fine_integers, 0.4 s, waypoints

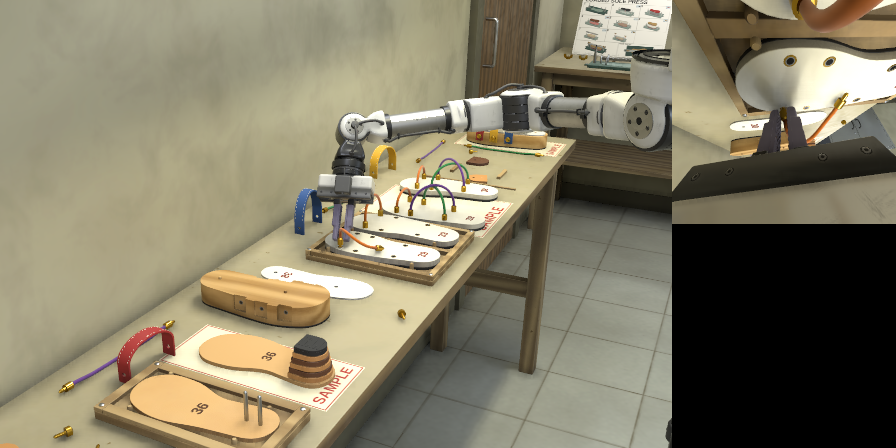R 798 113 51, -16 56 -81, -97 -25 2, 11. Base. Camera 149 1424 659, 42 -83 -37, -89 -45 0
79794,11338,5116,-21270,16540,7009,1057,0,0,0

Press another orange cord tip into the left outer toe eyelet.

79796,11355,5080,-21380,16670,6899,2557,1,-17,-2
